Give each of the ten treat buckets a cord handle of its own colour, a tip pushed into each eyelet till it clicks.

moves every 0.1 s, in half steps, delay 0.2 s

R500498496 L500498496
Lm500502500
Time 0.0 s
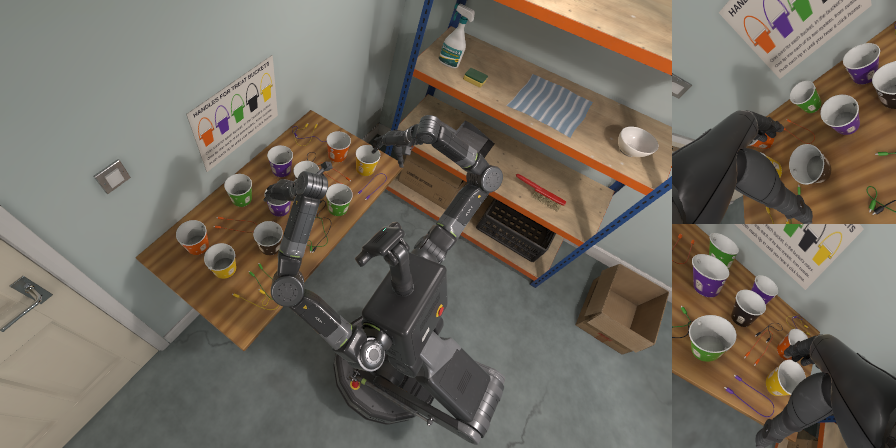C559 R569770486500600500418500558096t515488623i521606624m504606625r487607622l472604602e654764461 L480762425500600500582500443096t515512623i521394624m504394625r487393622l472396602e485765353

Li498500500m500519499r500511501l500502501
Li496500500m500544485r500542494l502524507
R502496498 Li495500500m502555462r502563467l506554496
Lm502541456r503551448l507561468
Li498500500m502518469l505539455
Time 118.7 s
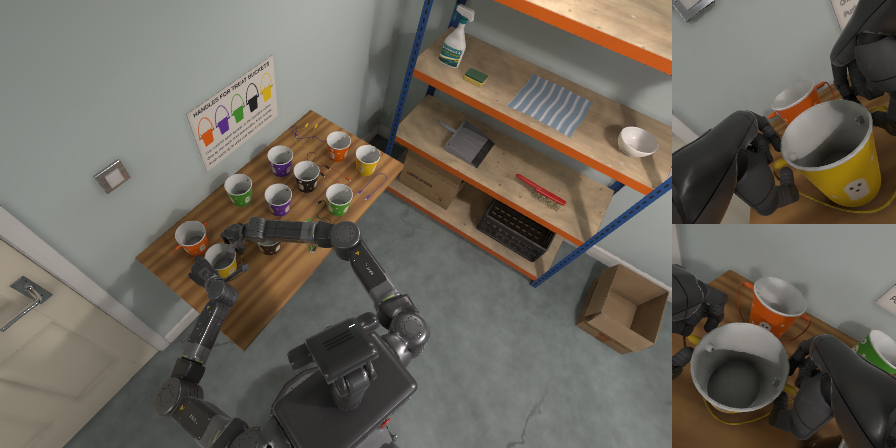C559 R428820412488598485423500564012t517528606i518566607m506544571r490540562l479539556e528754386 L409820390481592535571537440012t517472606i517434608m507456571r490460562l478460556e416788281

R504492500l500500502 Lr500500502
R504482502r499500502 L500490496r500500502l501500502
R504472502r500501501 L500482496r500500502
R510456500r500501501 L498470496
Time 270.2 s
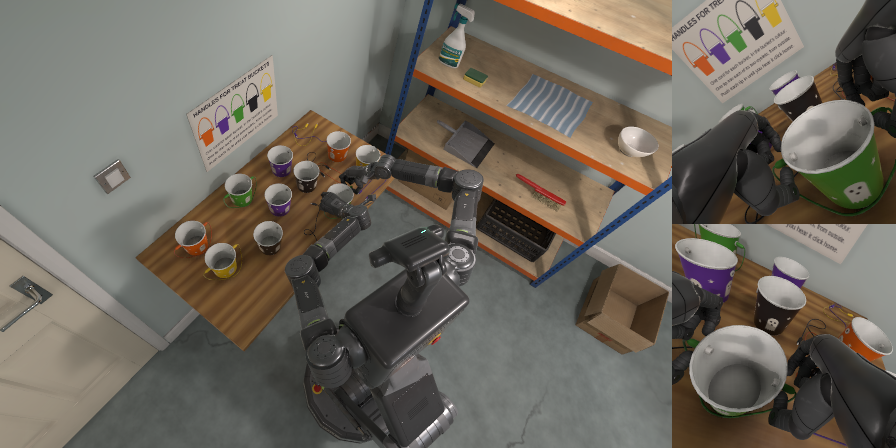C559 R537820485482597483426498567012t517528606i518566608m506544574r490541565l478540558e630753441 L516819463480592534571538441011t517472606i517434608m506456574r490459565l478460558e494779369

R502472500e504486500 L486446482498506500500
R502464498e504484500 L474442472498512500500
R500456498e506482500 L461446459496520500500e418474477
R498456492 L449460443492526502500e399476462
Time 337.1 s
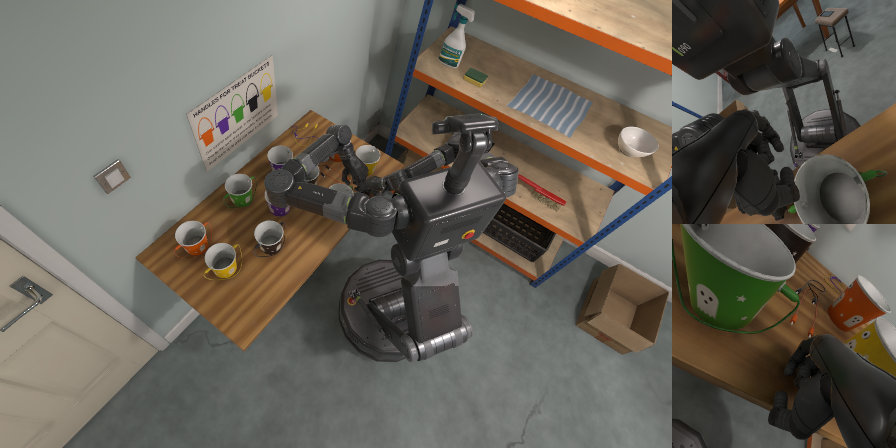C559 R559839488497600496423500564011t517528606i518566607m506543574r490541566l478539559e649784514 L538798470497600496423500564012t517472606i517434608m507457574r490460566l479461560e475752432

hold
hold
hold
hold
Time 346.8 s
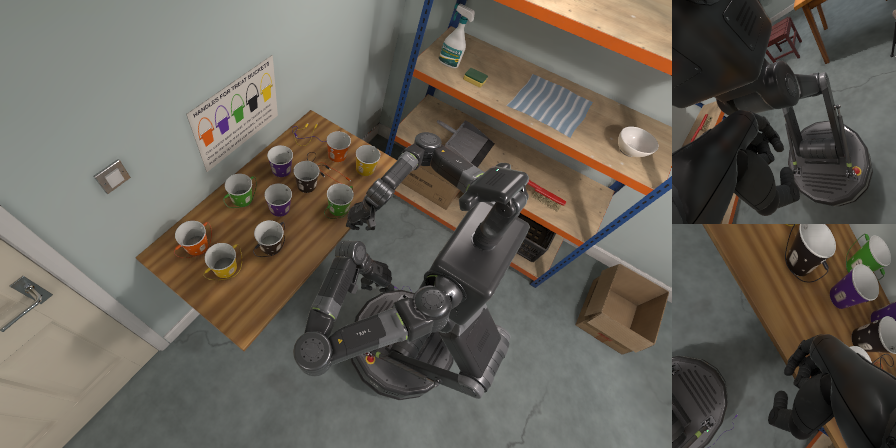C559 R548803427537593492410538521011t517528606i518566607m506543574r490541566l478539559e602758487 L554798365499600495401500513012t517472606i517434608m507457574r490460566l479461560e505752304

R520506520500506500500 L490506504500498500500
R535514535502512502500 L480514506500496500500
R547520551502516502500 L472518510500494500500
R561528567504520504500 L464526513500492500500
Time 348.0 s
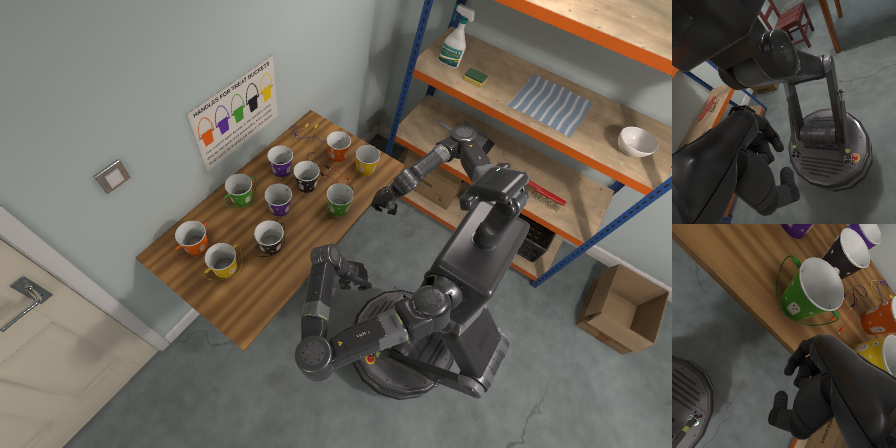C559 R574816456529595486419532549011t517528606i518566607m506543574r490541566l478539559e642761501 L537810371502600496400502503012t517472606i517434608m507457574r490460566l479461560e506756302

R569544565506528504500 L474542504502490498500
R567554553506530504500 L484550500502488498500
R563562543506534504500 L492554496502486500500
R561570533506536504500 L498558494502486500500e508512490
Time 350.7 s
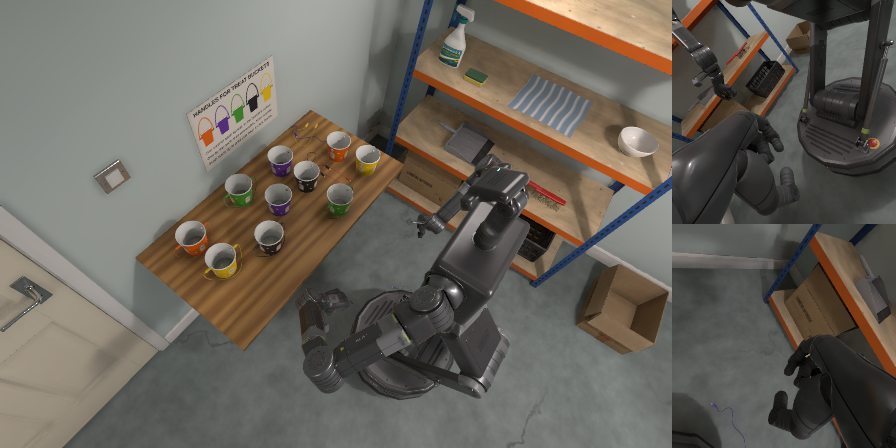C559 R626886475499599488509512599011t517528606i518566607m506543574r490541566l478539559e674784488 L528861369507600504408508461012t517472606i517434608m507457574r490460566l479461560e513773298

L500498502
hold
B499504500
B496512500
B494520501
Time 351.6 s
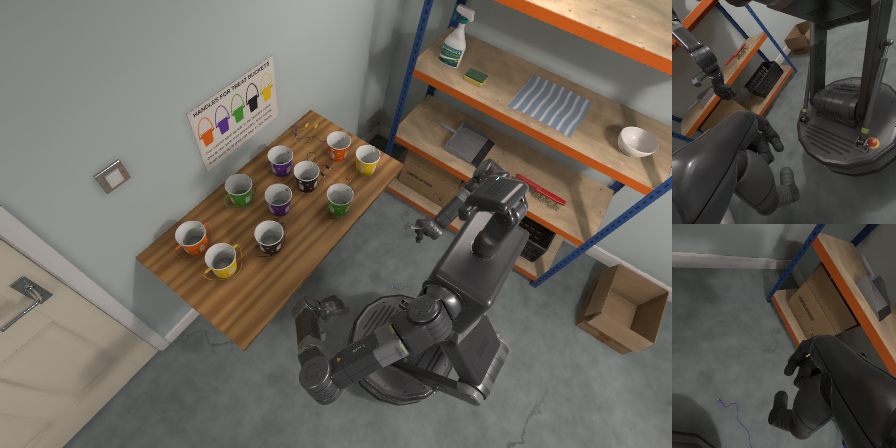C559 R623885468499599488508512599011t517528606i518566607m506543574r490541566l478539559e671784482 L525861361508600504408509461012t517472606i517434608m507457574r490460566l479461560e510773292

hold
hold
hold
hold
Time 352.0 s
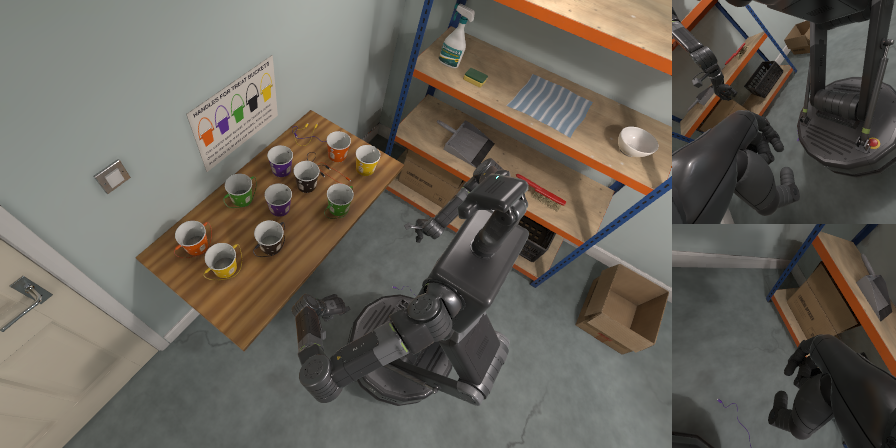C559 R623886469499599488508513599011t517528606i518566607m506543574r490541566l478539559e671784482 L526861363507600503408508461012t517472606i517434608m507457574r490460566l479461560e510773292

hold
hold
hold
R500502500 L500502500
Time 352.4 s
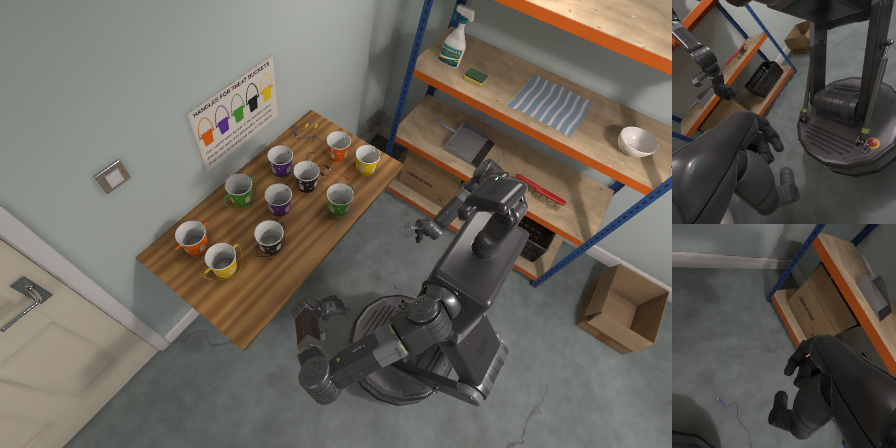C559 R623886469499599488508512599011t517528606i518566607m506543574r490541566l478539559e671784481 L525861362507600504408508461012t517472606i517434608m507457574r490460566l479461560e510773292

R500508500e510516494 L500510500e506518496
R500518498e518528488 L500518500e508536492
R502528500e520540488 L502528500e508548492
R502536500e518546490 L500534500e506552492
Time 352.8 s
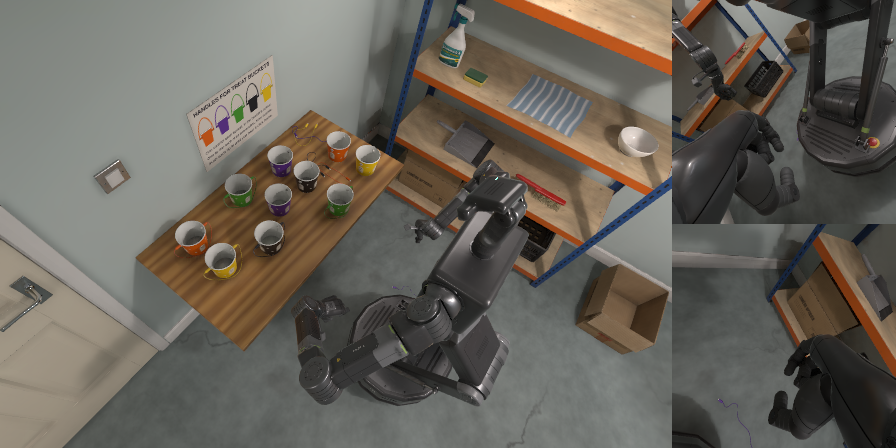C559 R623887469499599488508512599011t517528606i518566607m506543574r490541566l478539559e671785481 L525862362507600504408508461012t517472606i517434608m507457574r490460566l479461560e510774292

R500544500e514552492 L500544500e504558494
R500552498e512558490 L500552498e504562496
R500556498e510560490 L500556500500500498500e504564498
R502554500500500498500e510558492 L500554500e502562498
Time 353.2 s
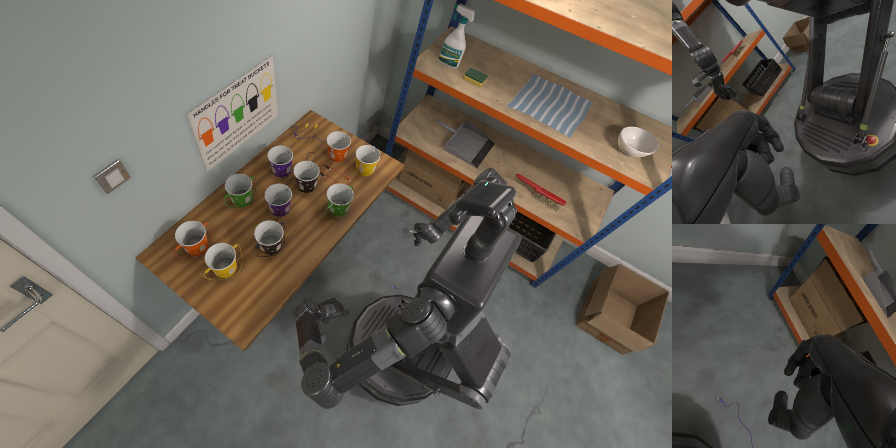C559 R623897468499599488508512599011t517528606i518566607m506543574r490541566l478539559e675797478 L526872362508600503408508461012t517472606i517434608m507457574r490460566l479461560e512788290

R500546500e508552496 L500548500e500556498
R500542500e506548498 L500544500e498552496
R500544500500500500500e506548498 L500546500498500500500e498552496
R502544500e506548500 L500544500e496550496
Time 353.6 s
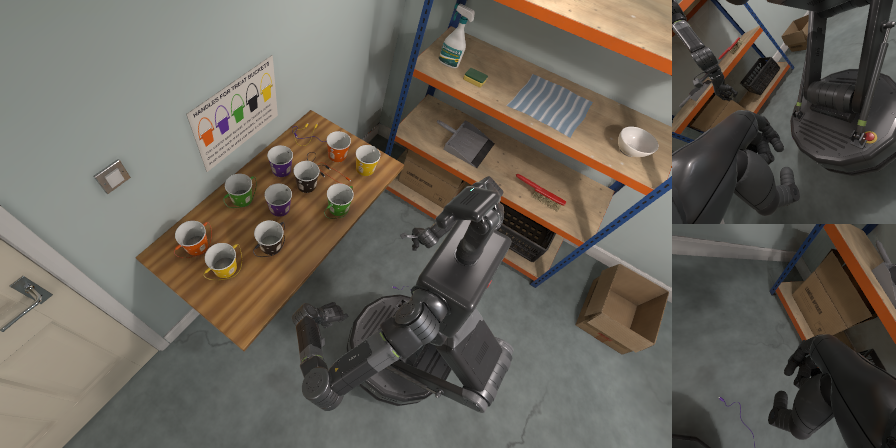C559 R624907468500599487508513599011t517528606i518566607m506543574r490541566l478539559e677808477 L526882362508600503408509461012t517472606i517434608m507457574r490460566l479461560e512799289

R502546500e504548500 L500544500e496550496
R500542500e504546502 L500542498e496548496
R500542500e504546502 L500542500e496548496
R500544500e504548500 L500544500e494550496
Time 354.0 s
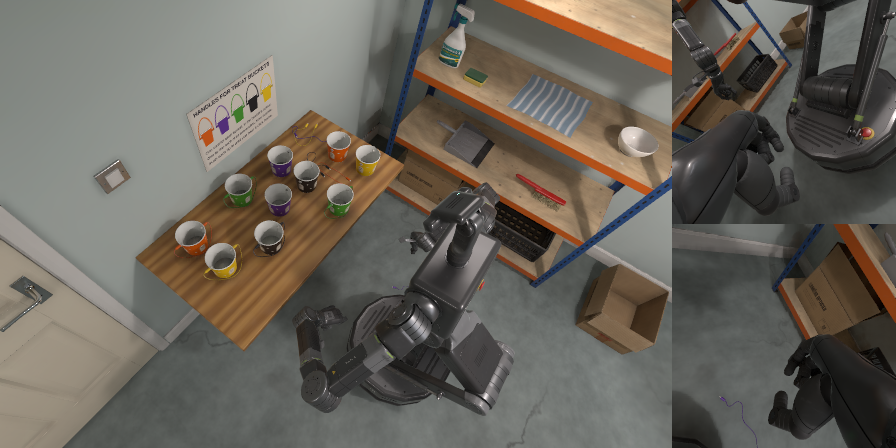C559 R624916468500599487508513599011t517528606i518566607m506543574r490541566l478539559e677817477 L526891362508600503408509461012t517472606i517434608m507457574r490460566l479461560e511810289

R500546500e502550502 L500546500e494550496
R500548498498500500500e502550502 L500548500e494552496
R500544500e502548502 L500544500e492550496
R500546498e502550502 L500546500e492552498
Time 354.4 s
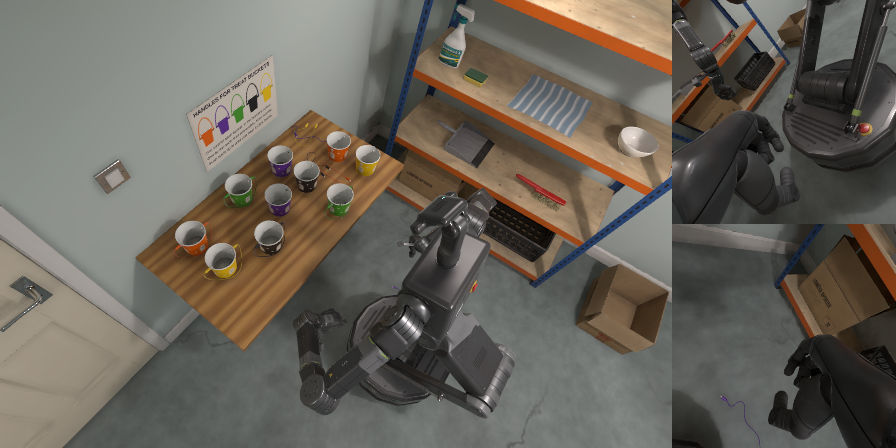C559 R624924468500599487508513599011t517528606i518566607m506543574r490541566l478539559e678824477 L526899362508600502408509461012t517472606i517434608m507457574r490460566l479461560e511817288

R500544500e500550504 L500544500e492550496
R500544500e500550504 L500546498e492552496
R502544500e500550504 L500544500e490550496
R500548500e500552502 L500548500e490552498
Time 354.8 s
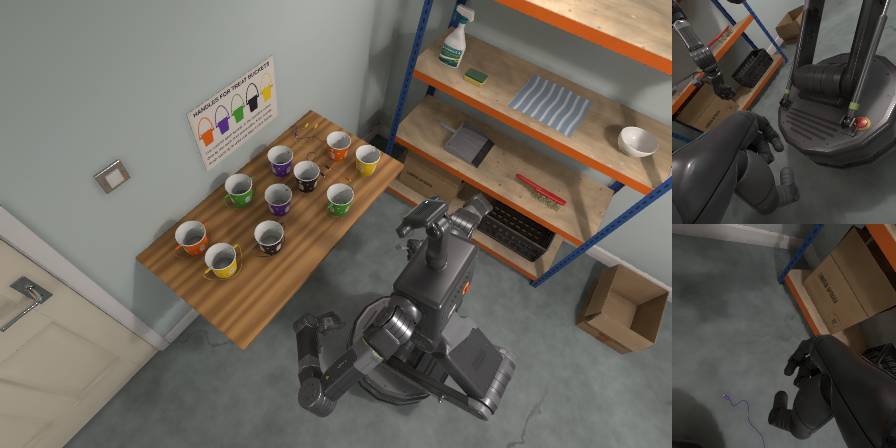C559 R624933468500599486508514599011t517528606i518566607m506543574r490541566l478539559e678834478 L526909362508600503408509461012t517472606i517434608m507457574r490460566l479461560e509827287

R500548500e500554502 L500548500e490552498
R500546500e500552502 L500546500e490550498
R500546500e500550502 L500546500e490550498
R500544500e500550502 L500542500e490546498
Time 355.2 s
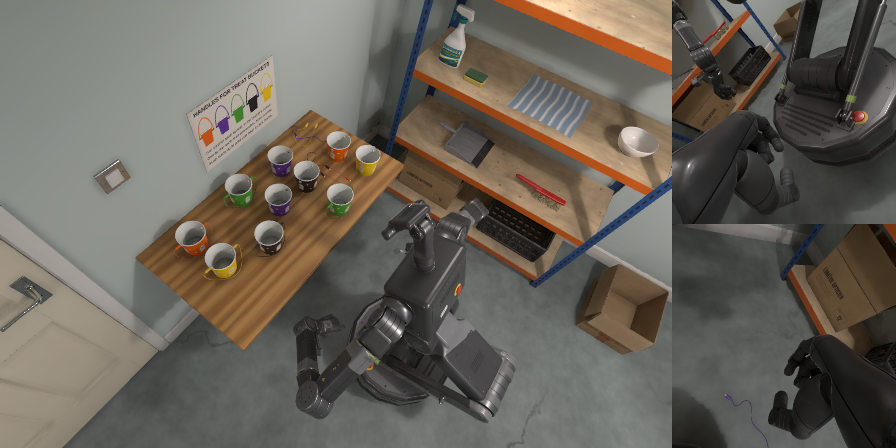C559 R624943468500599486508514599011t517528606i518566607m506543574r490541566l478539559e678844478 L526918362508600502408509461012t517472606i517434608m507457574r490460566l479461560e507837287

R500542500e500548502 L500542500e488546498
R500540500e500546504 L500540500e488544498
R500540502502500500500e500546502 L500540500e488544498
R500536502e502544502 L500536500e488540496
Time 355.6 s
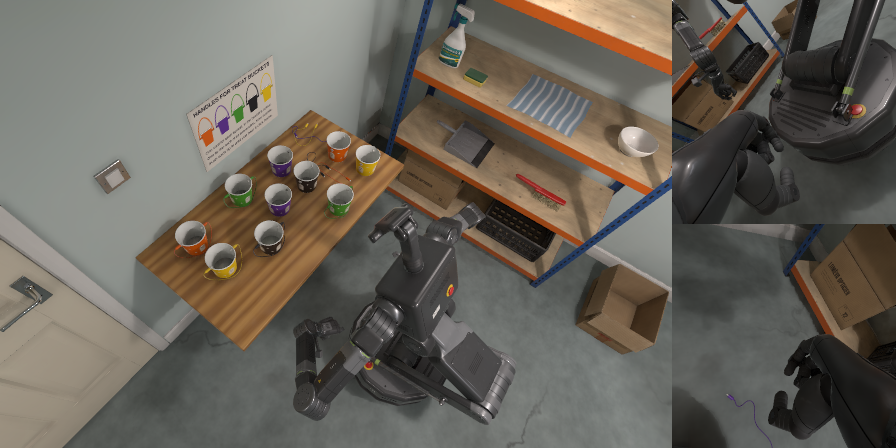C559 R624952468500599486508514599011t517528606i518566607m506543574r490541566l478539559e678854479 L526927362508600503408509461012t517472606i517434608m507457574r490460566l479461560e505847286

R498530502502500502500e502540506 L500530500e486534496
R498520500e504530504 L500520500502500502500e486524496
R498510502e508518494 Le494514496
R498502502e510508488 L500500500
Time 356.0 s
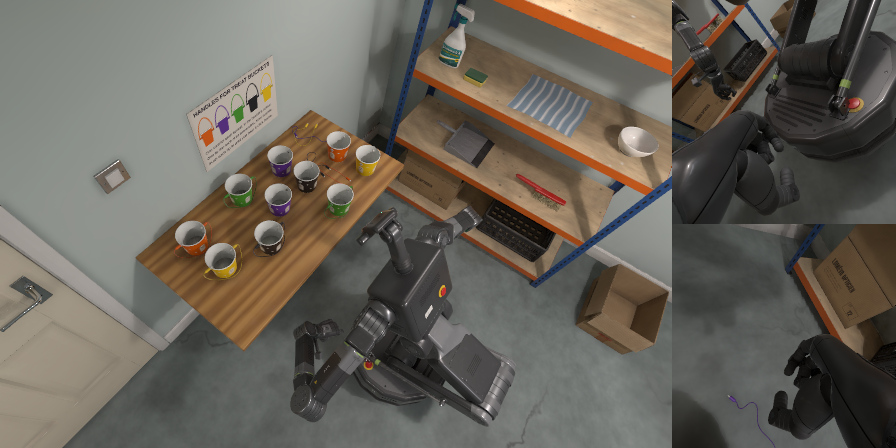C559 R624959468500599487508513599011t517528606i518566607m506543574r490541566l478539559e679863480 L526934362508600503408509461012t517472606i517434608m507457574r490460566l479461560e502855286

Re506502490 L500498500
hold
R502502498
hold
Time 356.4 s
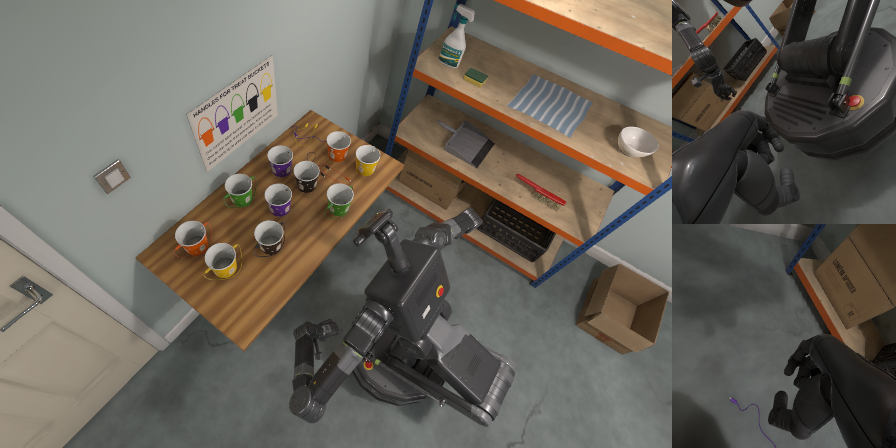C559 R623959469499599487508513599011t517528606i518566607m506543574r490541566l478539559e680865479 L525934362507600504408508461012t517472606i517434608m507457574r490460566l479461560e502856285

hold
R502510498
R502528498500502502500
R504556498
R506584496502504502500
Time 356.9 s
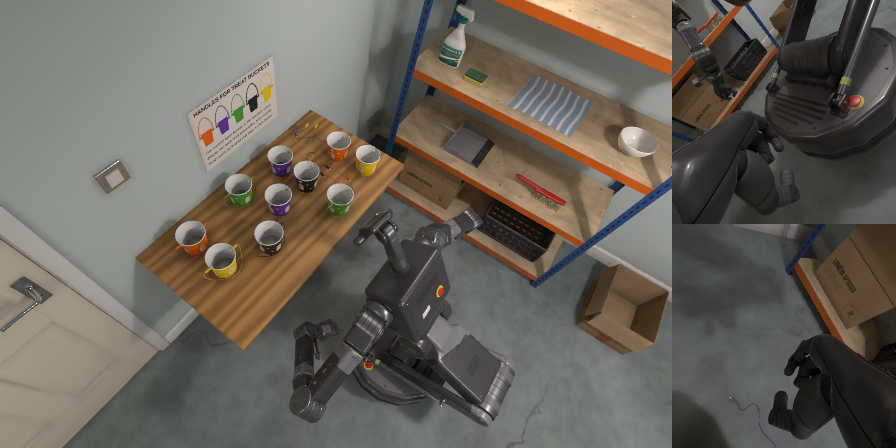C559 R623960469499599487508513599011t517528606i518566607m506543574r490541566l478539559e680865478 L525934362508600503408508461012t517472606i517434608m507457574r490460566l479461560e502856285

R508604494e487566452
R508612492500504500500e479570452
R508616494500504500500e473568452
R508616494500504502500e467568449
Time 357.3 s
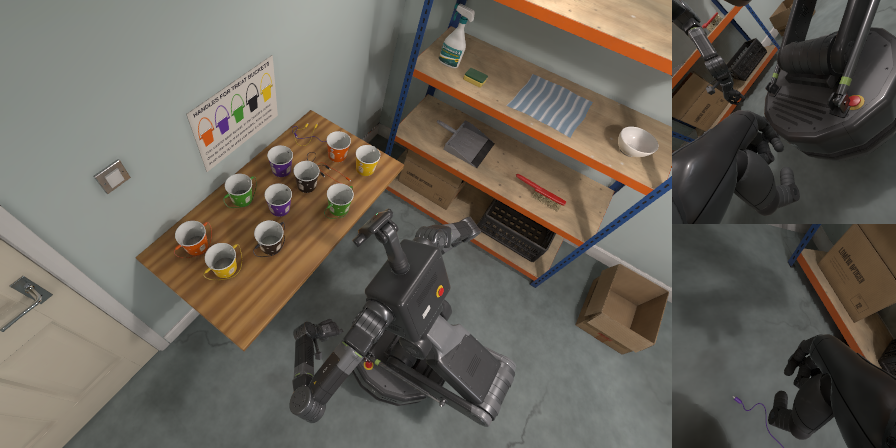C559 R624975468498599488510512599011t517528606i518566607m506543574r490541566l478539559e679875471 L525934362508600503408508461012t517472606i517434608m507457574r490460566l479461560e502856285

R508616494500504502500e461568449
R510616494500504500500e453568449
R508612494502504500500e445566451
R508608494502504502500e435562453
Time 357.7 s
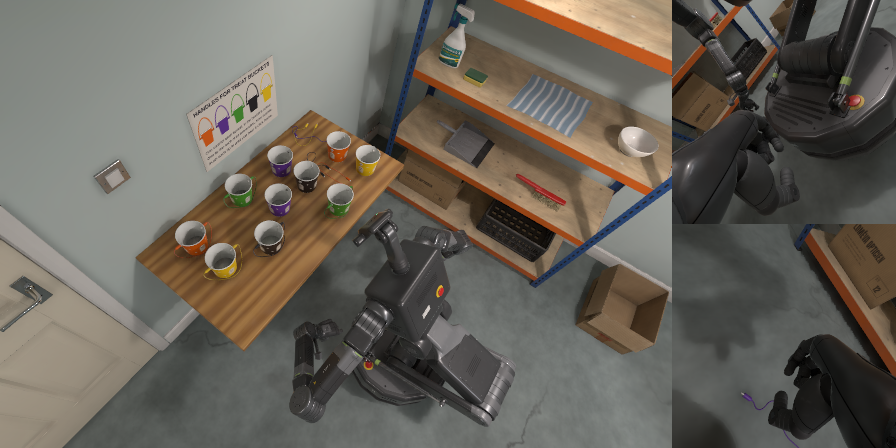C559 R625999467497599488513512598011t517528606i518566607m506543574r490541566l478539559e673888461 L525934362508600503408508461012t517472606i517434608m507457574r490460566l479461560e502856285

R508588494
R506562496500504500500
R504532500
R502512500
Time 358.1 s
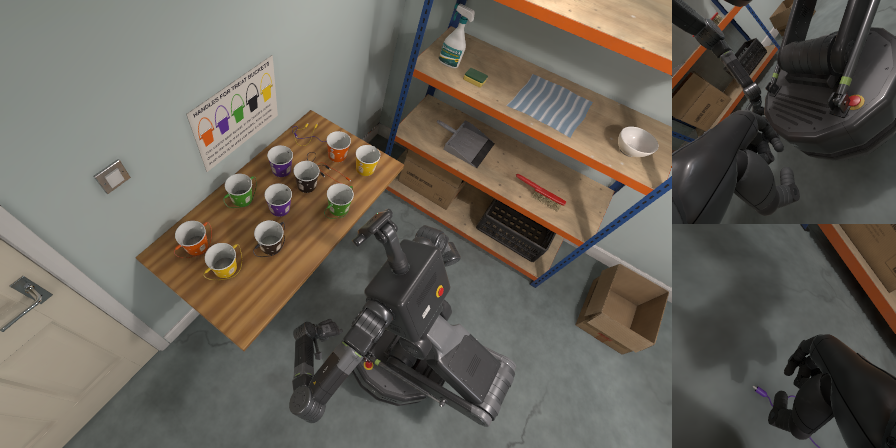C559 R627999466495599489515512598011t517528606i518566607m506543574r490541566l478539559e661900452 L525934362508600503408508461012t517472606i517434608m507457574r490460566l479461560e502856285

hold
hold
hold
hold
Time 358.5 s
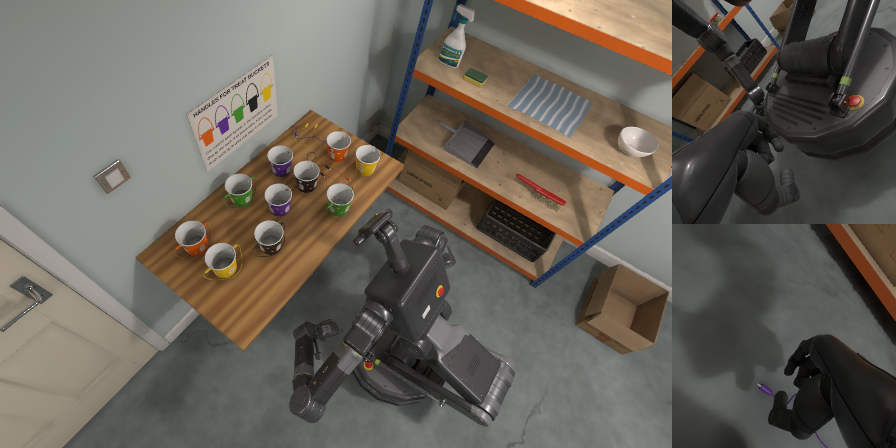C559 R627999466496599489516512598011t517528606i518566607m506543574r490541566l478539559e658903450 L525934362508600503408508461012t517472606i517434608m507457574r490460566l479461560e502856285

hold
R502500500
hold
hold
R500498500
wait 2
R500506500
R500516500
R500532500500502500500
R500544500500504500500
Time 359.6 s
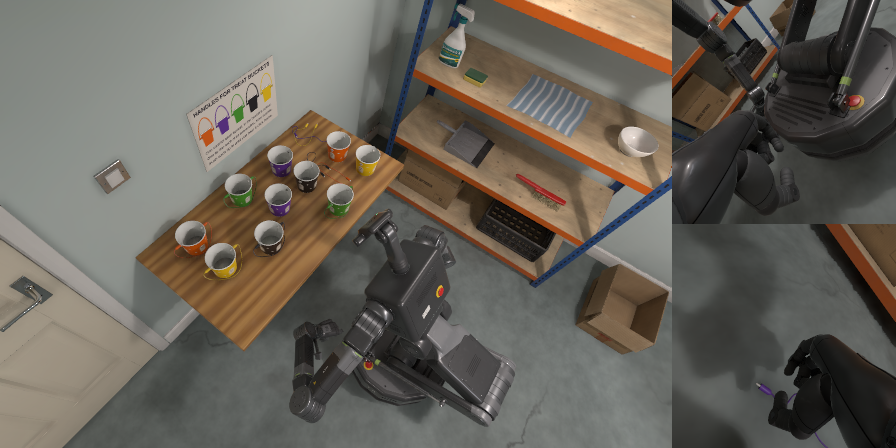C559 R627999466496599489516512598011t517528606i518566607m506543574r490541566l478539559e656904449 L525934362508600503408508461012t517472606i517434608m507457574r490460566l479461560e502856285

R498546498500504500500
R498540498500504500500
R500532498
R500524500
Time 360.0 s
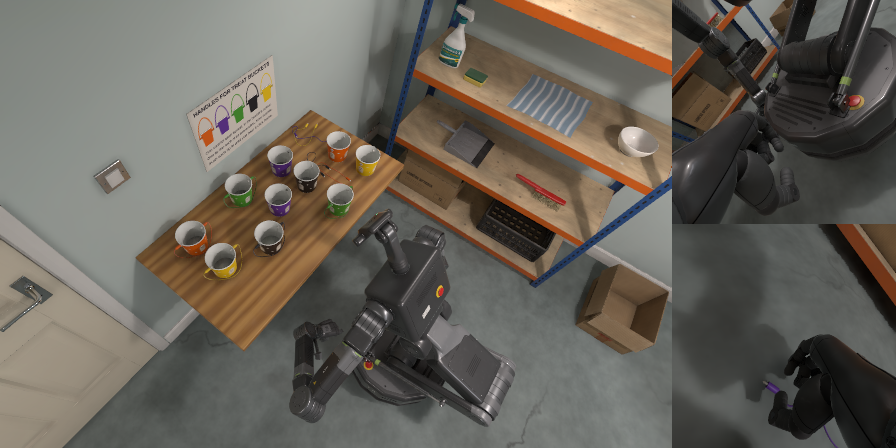C559 R627999465495599489518512598011t517528606i518566607m506543574r490541566l478539559e648908446 L525934362508600503408508461012t517472606i517434608m507457574r490460566l479461560e502856285

R500516500
R500512500
hold
hold
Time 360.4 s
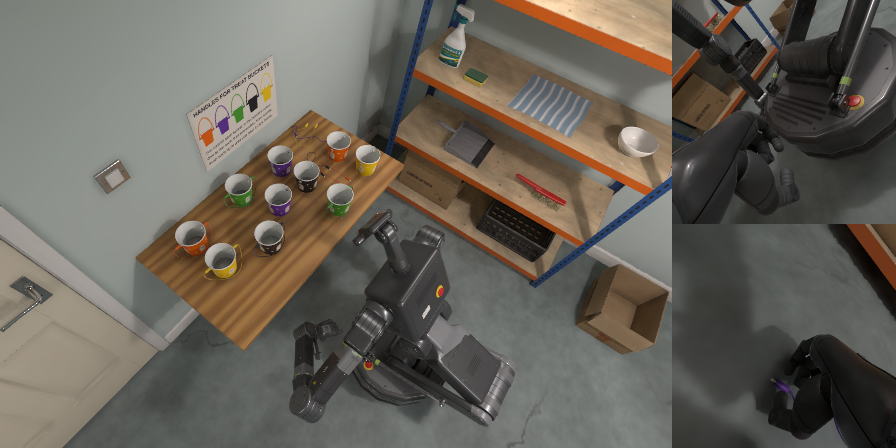C559 R627999465495599489519512597011t517528606i518566607m506543574r490541566l478539559e638911443 L525934362508600503408508461012t517472606i517434608m507457574r490460566l479461560e502856285

hold
Rt500504500i500496500
Rt500505500
R500500500i500495500
Ri500495500
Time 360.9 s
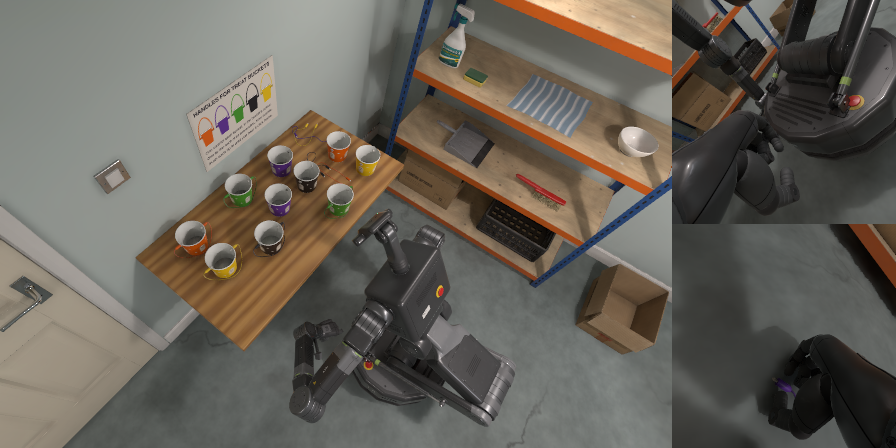C559 R627999465496599489519512597010t517529606i518565607m506543574r490541566l478539559e635912442 L525934362508600503408508461012t517472606i517434608m507457574r490460566l479461560e502856285

Ri500495500
Rt500501500i500495500
Rt500502500i500495500 L502498500
Rt500503500i500495500
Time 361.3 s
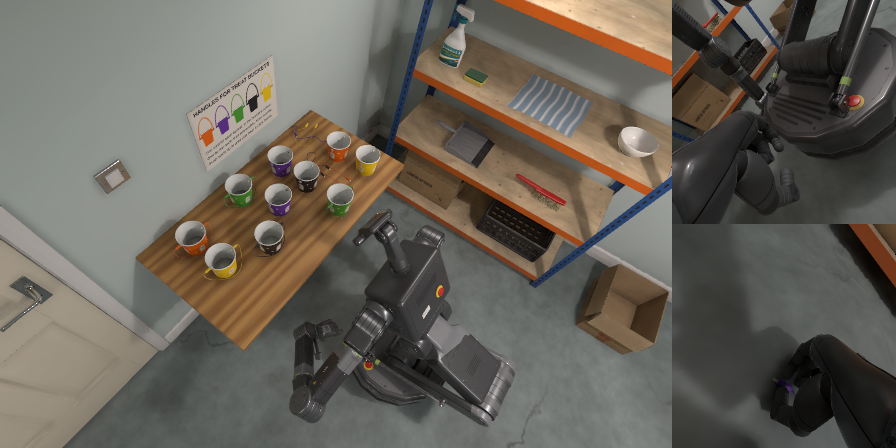C559 R627999465496599489519512597003t517533606i518559608m506543574r490541566l478539559e635912442 L525934362508600503408508461012t517472606i517434608m507457574r490460566l479461560e502856285

Rt500503500i501495500
Rt500500499i500499499
Rt501502497i501497497m500500498r500500497l501501498
Rm500500497
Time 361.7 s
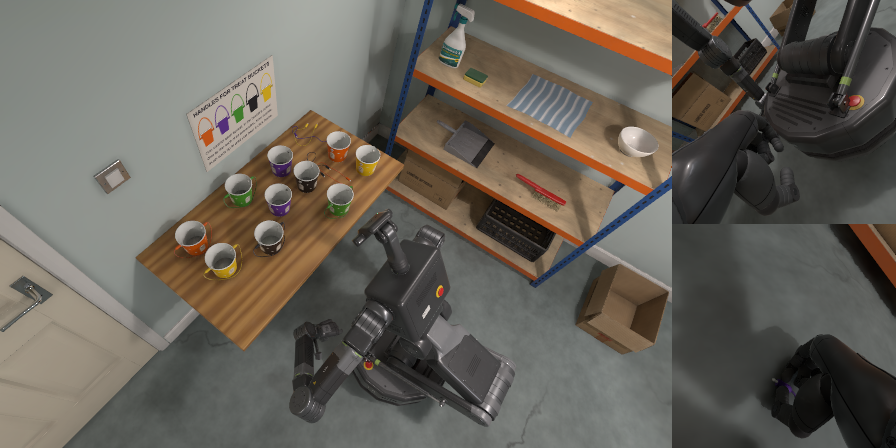C559 R627999465496599489519512597000t517535607i519555609m506543574r490541566l478539559e635912442 L525934362508600503408508461012t517472606i517434608m507457574r490460566l479461560e502856285

Rt501505498i501496498m500500497r500500497l501501497
Rt500504499m500500497r500500497
Rm500500497l500500498
Rm500500497r500500497l500500498
